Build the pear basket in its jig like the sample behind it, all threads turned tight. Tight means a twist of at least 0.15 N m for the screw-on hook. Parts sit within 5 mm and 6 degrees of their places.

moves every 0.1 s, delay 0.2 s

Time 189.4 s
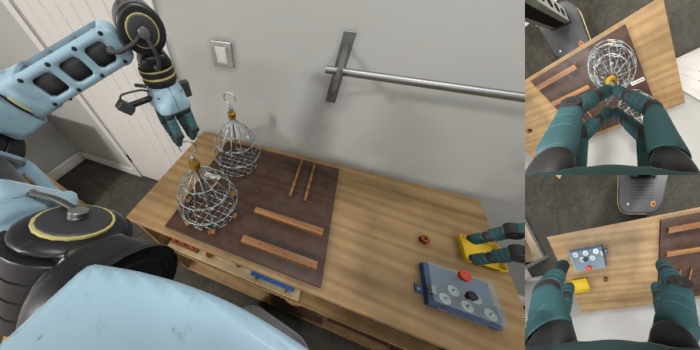C550 R600577270500600500413500549112t519434631i519566631m481566631r481434631e621541198 L451574344500600500413500550000t519506630i519494631m481494631r481506631e393545300 E530550

L499503498500452499500m500504498
L499502499
L499500499
L500499499500498500500t500498499
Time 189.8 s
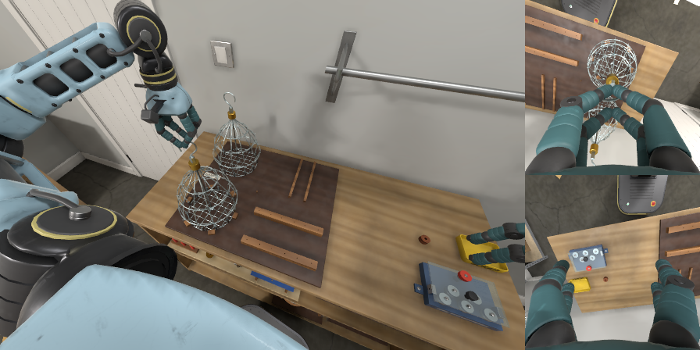C550 R600577270500600500413500549112t519434631i519566631m481566631r481434631e621541198 L451575344500600500400500500000t519506630i519494631m481493631r481506631e392543299 E530550

hold
hold
hold
L499506498500504500500
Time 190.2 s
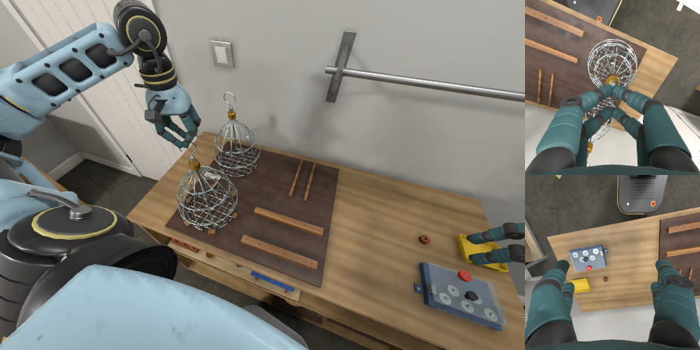C550 R600577270500600500413500549112t519434631i519566631m481566631r481434631e621541198 L451575344500600500400500499000t519507630i519494631m481493631r481506631e392544300 E530550

L499511498499511500500e499501499
L499514498499526501500
L500512499500542500500
L500508499500553500500r500497498
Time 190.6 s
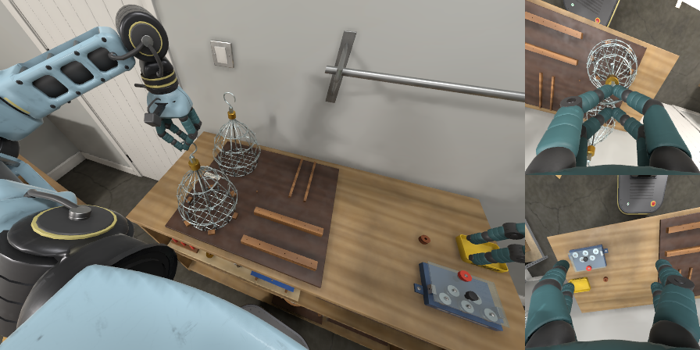C550 R600577270500600500413500549112t519434631i519566631m481566631r481434631e621541198 L451579344500600499401500516000t519507630i519494631m481493631r481506631e392544299 E530550

L500503499500558500500
L500500498500559500500
L500500499500559500500t500495498i500508496m500508496r500492496
L500500499500559500500t500492497i500513494m500512494r500487494
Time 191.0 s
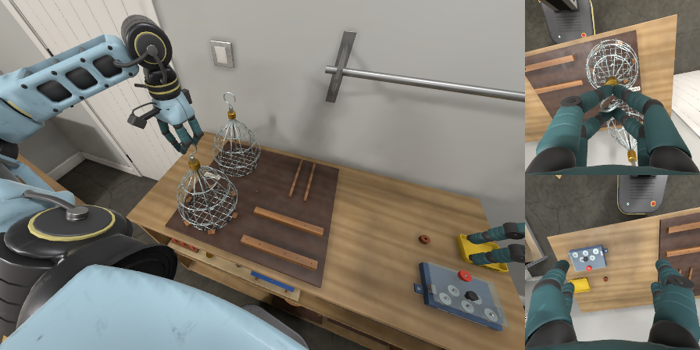C550 R600577270500600500413500549112t519434631i519566631m481566631r481434631e621541198 L451580344500600499432500574000t519506630i519494631m481494630r481507630e392544299 E530550

L499500499500559499500m500512494
L499500499500559499500
L499500499500559499500m500512495
L500500499500559500500i500513494
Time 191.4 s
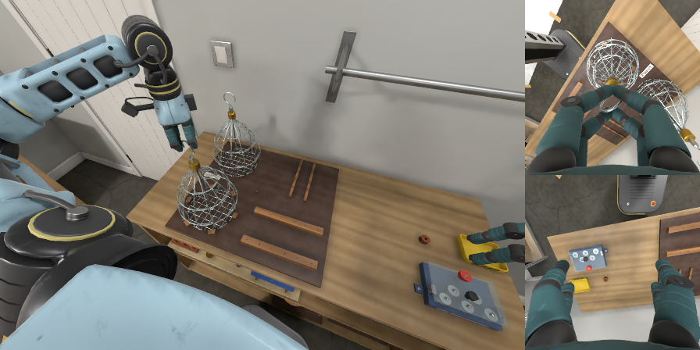C550 R600577270500600500413500549112t519434631i519566631m481566631r481434631e621541198 L451580344500600499486501599000t519506630i519494630m481494630r481505630e392543299 E530550

L499500499500559500500t500492497m500513495r500487495
L499500499500559500500m500513494
L499500499500557500500
L499500499501548500500
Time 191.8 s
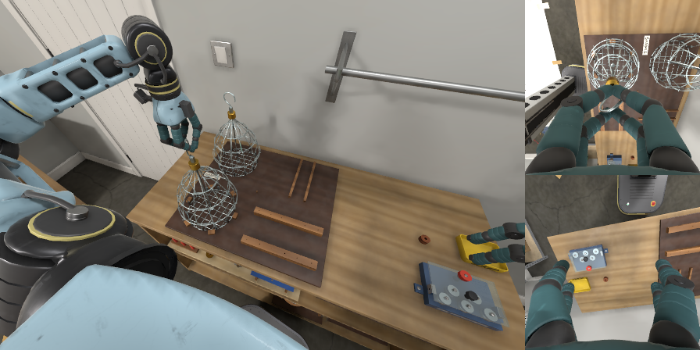C550 R600577270500600500413500549112t519434631i519566631m481566631r481434631e621541198 L451580344500600499559501581000t519505631i519494631m481494631r481505631e392544299 E530550

L500500499501537499500
L500501499500529499500i500514494
L500501499500526500500t500495498i500510496m500509496r500491496
L499501499500525500500t500497499i500507498m500506498r500494498
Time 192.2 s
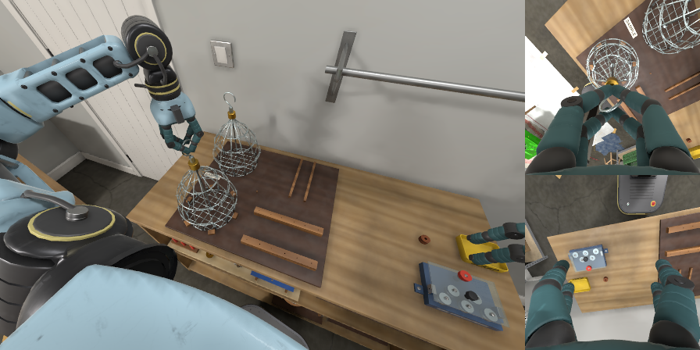C550 R600577270500600500413500549112t519434631i519566631m481566631r481434631e621541198 L451580344500600500586500550000t519505631i519494631m481494631r481505631e392543299 E530550

L499501499500525500500t500496498i500507497m500507497r500493497
L499502499500524500500t500495498i500509496m500508497r500492496
L499502499500524500500t500494497i500510495m500510496r500490495
L500502499500524500500t500493497i500512494m500511495r500489494
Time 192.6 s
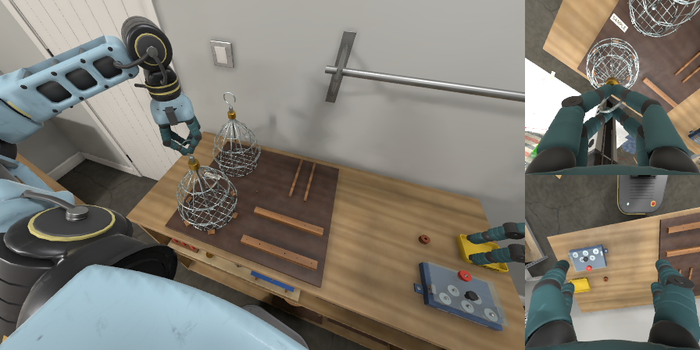C550 R600577270500600500413500549112t519434631i519566631m481566631r481434631e621541198 L451581344500600500597500523000t519505631i519494631m481494631r481506631e391543299 E530550

L500502499500525500500i500513494m500512494r500488494
L500502499500525500500t500492496i500514493m500513493r500486493
L499502499500525500500
L499502499500525500500
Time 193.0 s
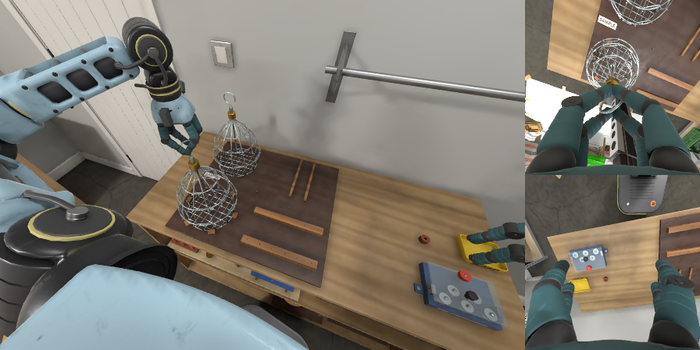C550 R600577270500600500413500549112t519434631i519566631m481566631r481434631e621541198 L451581344500600500600500495000t519505630i519494631m481495631r481506631e392543299 E530550

L500503499500525500500m500513494
L500503499500525500500
L500503499499525500500
L499504499499525500500
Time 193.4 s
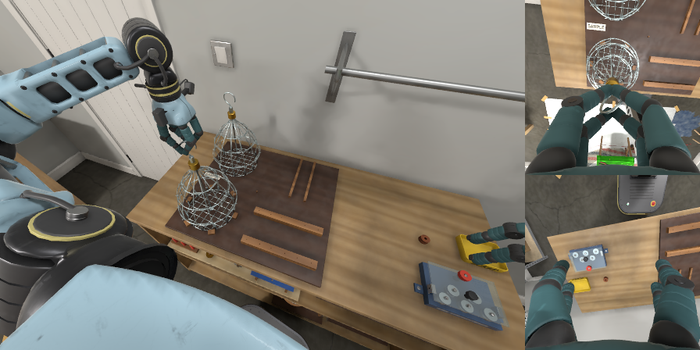C550 R600577270500600500413500549112t519434631i519566631m481566631r481434631e621541199 L451581344500600500593501463000t519504630i519494631m481495631r481506631e391543298 E530550

L499504500499524500500
L499504500500519500500
L500504500500514500500
L500504499500511500500
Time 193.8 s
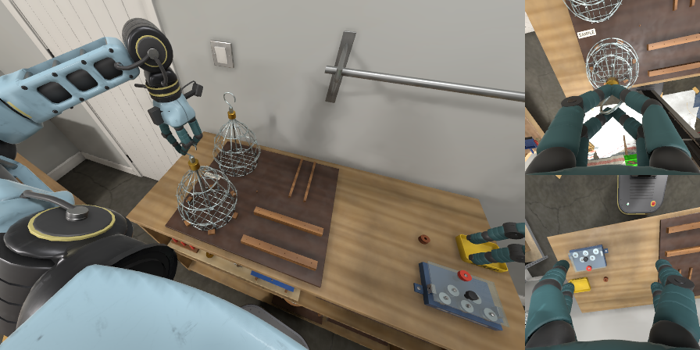C550 R600577270500600500413500549112t519434631i519566631m481566631r481434631e621541199 L450581344500600500582500443000t520504630i519494631m481495631r481506631e391543299 E530550

L500504500499509500500
L499500500500497500500
hold
hold
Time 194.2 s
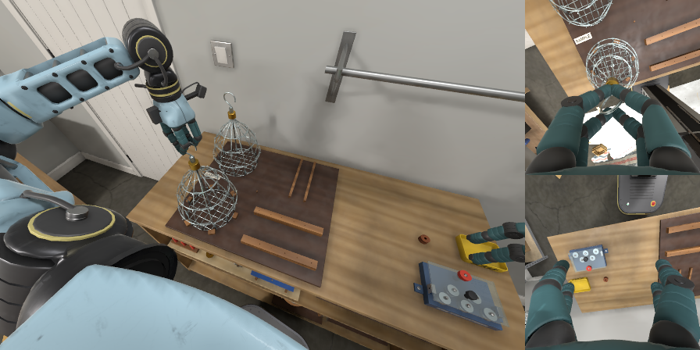C550 R601577270500600500413500549112t519434631i519566631m481566631r481434631e621541199 L451581344500600500578500437000t520504630i519494631m481495631r481506631e392543299 E530550

hold
hold
L499501499500484500500
L498502499500468499500
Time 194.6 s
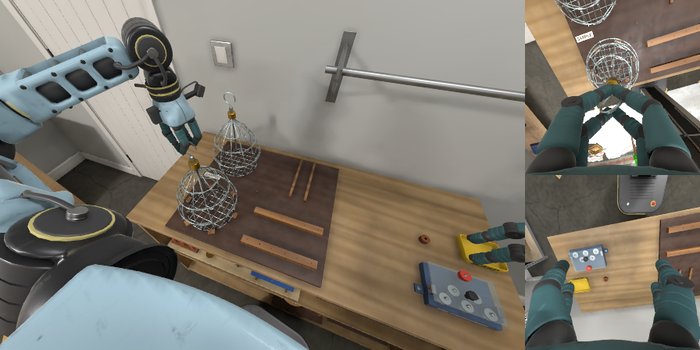C550 R600577270500600500413500549112t519434631i519566631m481566631r481434631e621541198 L451581344500600500580500440000t519505630i519494631m481495631r481506631e391543298 E530550

L498501499500455499500
L499500499500452500500
L499498499500451500500
L500498499500451500500
